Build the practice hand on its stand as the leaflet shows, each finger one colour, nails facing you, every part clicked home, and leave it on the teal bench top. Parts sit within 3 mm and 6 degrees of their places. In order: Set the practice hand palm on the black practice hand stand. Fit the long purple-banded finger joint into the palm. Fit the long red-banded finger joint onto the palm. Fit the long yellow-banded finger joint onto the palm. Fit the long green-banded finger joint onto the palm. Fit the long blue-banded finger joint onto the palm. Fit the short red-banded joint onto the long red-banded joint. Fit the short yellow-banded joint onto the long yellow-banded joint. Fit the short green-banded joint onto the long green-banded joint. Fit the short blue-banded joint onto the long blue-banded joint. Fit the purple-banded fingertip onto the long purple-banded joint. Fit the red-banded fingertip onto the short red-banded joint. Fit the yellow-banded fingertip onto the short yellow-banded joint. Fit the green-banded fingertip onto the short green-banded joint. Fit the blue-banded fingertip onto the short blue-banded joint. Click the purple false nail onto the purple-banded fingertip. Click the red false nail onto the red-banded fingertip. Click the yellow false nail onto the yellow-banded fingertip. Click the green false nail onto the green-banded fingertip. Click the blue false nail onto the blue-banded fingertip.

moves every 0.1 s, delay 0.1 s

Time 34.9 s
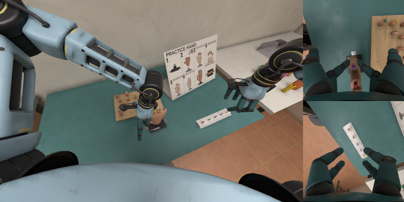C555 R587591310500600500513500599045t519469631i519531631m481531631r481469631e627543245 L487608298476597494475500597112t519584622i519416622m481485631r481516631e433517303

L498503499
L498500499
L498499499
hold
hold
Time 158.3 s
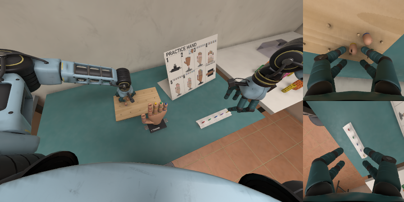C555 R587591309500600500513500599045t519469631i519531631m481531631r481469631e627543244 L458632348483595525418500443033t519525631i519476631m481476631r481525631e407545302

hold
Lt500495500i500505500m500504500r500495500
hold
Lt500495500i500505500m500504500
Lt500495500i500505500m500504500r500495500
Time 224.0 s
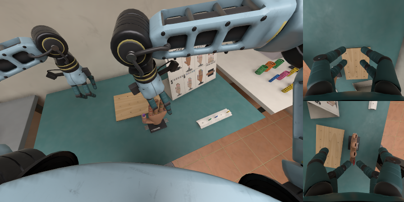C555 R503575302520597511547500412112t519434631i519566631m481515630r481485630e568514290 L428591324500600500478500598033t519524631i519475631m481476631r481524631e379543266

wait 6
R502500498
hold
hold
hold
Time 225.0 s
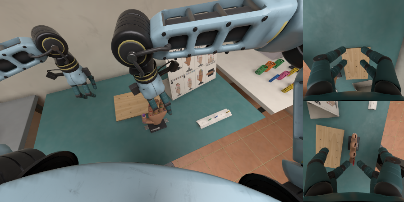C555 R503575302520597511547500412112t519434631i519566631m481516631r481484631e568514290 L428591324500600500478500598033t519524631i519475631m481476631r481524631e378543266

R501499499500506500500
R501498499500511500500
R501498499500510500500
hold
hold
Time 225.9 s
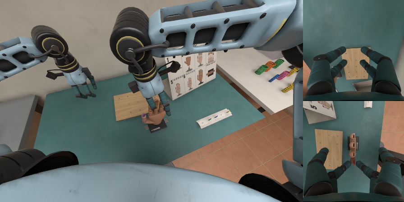C555 R504575302521597509538500407112t519434631i519566631m481509628r481490628e568514290 L428591324500600500478500598033t519524631i519475631m481476631r481524631e378543266

Rm500485491r500515491
Rr500515491
Rm500485492
hold
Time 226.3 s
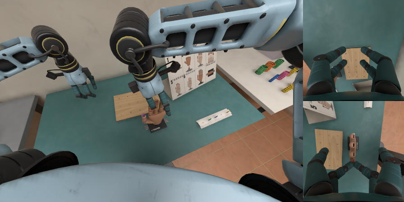C555 R504575302521597509538500407112t519434631i519566631m481507627r481493627e568514290 L428591324500600500478500598033t519524631i519475631m481476631r481524631e378543267

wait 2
R501502499500499500500
R501504499500498500500
R501506499
R501507499
R501508500
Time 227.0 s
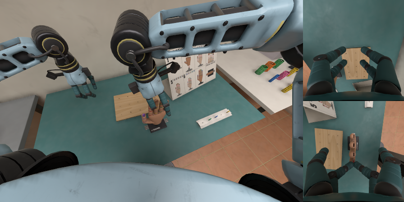C555 R503576302521597509539500408112t519434631i519566631m481506627r481493626e568514291 L428591324500600500478500598033t519524631i519475631m481476631r481524631e378543267

R502509500
hold
R502506500
R501502500
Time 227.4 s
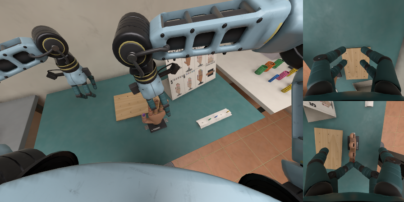C555 R503576303520597509539500408112t519434631i519566631m481506626r481493626e568515291 L428591324500600500478500598033t519524631i519475631m481476631r481524631e378543267

R501497500
R501497500
hold
hold
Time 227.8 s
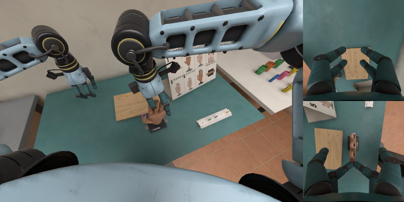C555 R503576302521597509539500408112t519434631i519566631m481507627r481493626e568514290 L428591324500600499478501598033t519524631i519475631m481476631r481524631e379543267

hold
Rm500509500r500491500
Rm500507498r500493498
Rm500507498r500493498
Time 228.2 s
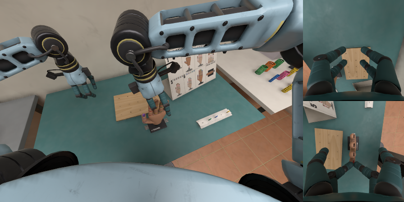C555 R503575302521597509539500408112t519434631i519566631m481509626r481490626e568514290 L428591324500600500478500598033t519524631i519475631m481476631r481524631e378543267

Rm500511501r500489501
Rm500508504r500493504
Rm500503503r500498503
Rm500500503r500501503
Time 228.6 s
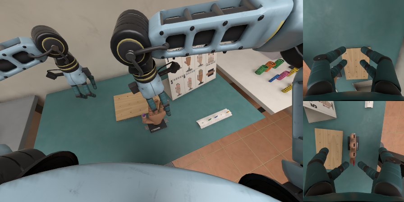C555 R503575302521597509539500408112t519434631i519566631m481519628r481481627e568514290 L428591324500600500478500598033t519524631i519475631m481476631r481524631e379543266

Rm500500503r500500503
hold
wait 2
R501489499
R504479500
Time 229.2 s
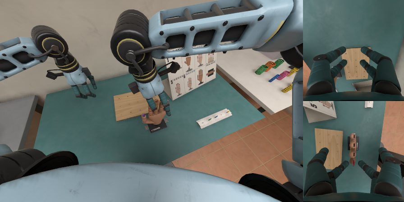C555 R503575302521597509539500408112t519434631i519566631m481519631r481480631e568514290 L428591324500600500478500598033t519524631i519475631m481476631r481524631e379543266

R515478505
R529486511
R546502519
R560516526
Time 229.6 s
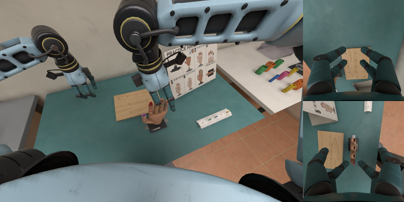C555 R508569304521597509539500408112t519434631i519566631m481519631r481480631e573513289 L428591324500600500478500598033t519524631i519475631m481476631r481524631e379543267

R568526529
R570530530
R571532529e549523482
R571533528e545522479
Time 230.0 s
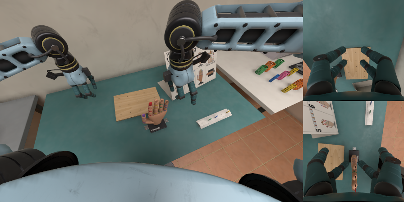C555 R529576315520598509539500408112t519434631i519566631m481519631r481480631e591520285 L428591324500600500478500598033t519524631i519475631m481476631r481524631e378543266

R572533525
R574534521
R576534514
R577534507
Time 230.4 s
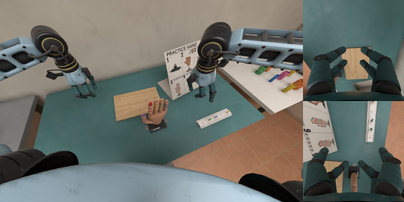C555 R554588325520598508539500408112t519434631i519566631m481519631r481480631e607528277 L428591324500600500478500598033t519524631i519475631m481476631r481524631e378543266

R577533501501501499500
R577533497e529522459
R577533495e525520458
R577533493e520519460
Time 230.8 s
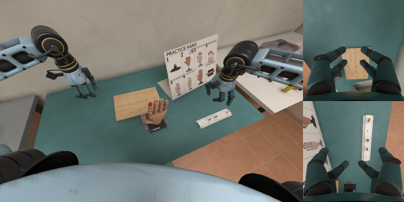C555 R581600327520598508539500408112t519434631i519566631m481519631r481480631e619537264 L428591324500600500478500598033t519524631i519475631m481476631r481524631e378543266

R574533493
R569534494
R557535495
R543534496
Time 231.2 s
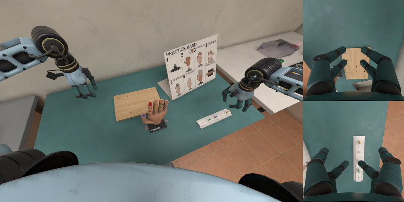C555 R608613325520598508539500408112t519434631i519566631m481519631r481480631e625544251 L428591324500600500478500598033t519524631i519475631m481476631r481524631e378543266

R526530497
R511525498
R503515499
hold
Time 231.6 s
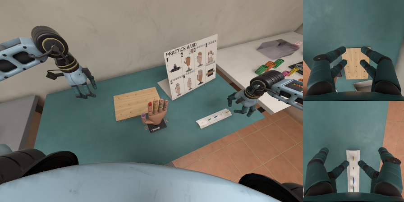C555 R619624324521598508539500408112t519434631i519566631m481519631r481480631e626547249 L428591324500600500478500598033t519524631i519475631m481476631r481524631e378543266

hold
hold
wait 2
R499500500
hold
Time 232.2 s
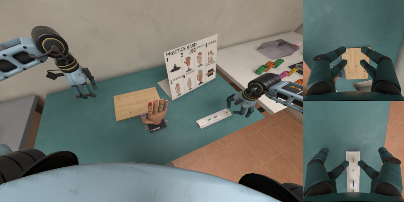C555 R619626324521597509539500408112t519434631i519566631m481519631r481480631e626548249 L428591324500600500478500598033t519524631i519475631m481476631r481524631e378543267

hold
R499499499
hold
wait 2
R500506498
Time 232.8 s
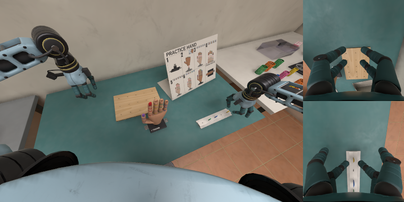C555 R619626325521597509539500408112t519434631i519566631m481519631r481480631e626548249 L428591324500600500478500598033t519524631i519475631m481476631r481524631e378543267

R500512498
R500515498
R499512499
R499507499
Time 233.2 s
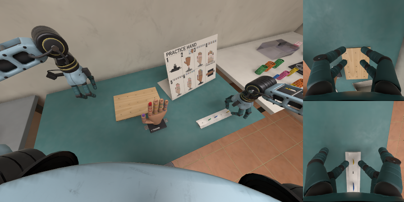C555 R619630324521597509539500408112t519434631i519566631m481519631r481480631e626548250 L428591324500600500478500598033t519524631i519475631m481476631r481524631e378543267

R499503499
hold
hold
hold
R500499499m500490500r500509500
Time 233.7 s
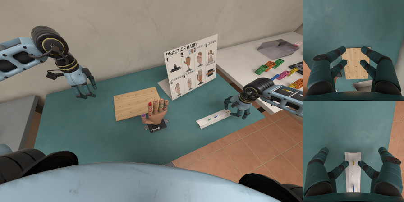C555 R619631324521597509539500408112t519434631i519566631m481519631r481480631e626549251 L428591324500600500478500598033t519524631i519475631m481476631r481524631e378543267

hold
Rm500490499r500510500
Rm500493499r500508499
hold
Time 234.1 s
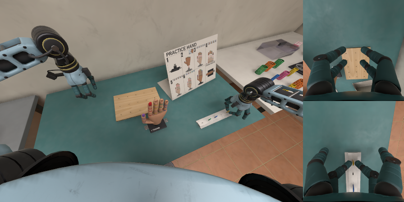C555 R619631324521597509539500408112t519434631i519566631m481510631r481490631e626549251 L428591324500600500478500598033t519524631i519475631m481476631r481524631e378543267

Rm500497499r500504499
Rm500495498r500506498
Rm500493497r500508497
Rm500491497r500509497
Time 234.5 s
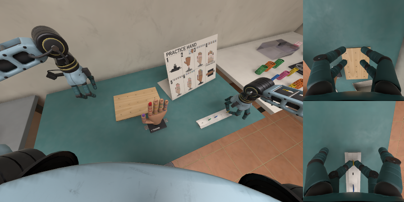C555 R619631324521597509539500408112t519434631i519566631m481509631r481492631e626549251 L428591324500600500478500598033t519524631i519475631m481476631r481524631e378543267

Rm500489496r500510496
Rm500488495r500511495
Rm500486494r500512494
hold
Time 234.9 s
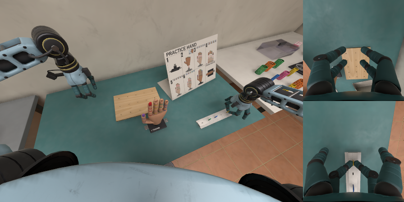C555 R619631324521597509539500408112t519434631i519566631m481508631r481492631e626549251 L428591324500600500478500598033t519524631i519475631m481476631r481524631e378543267

hold
R500498499
R500496499
R500494499
R500493499
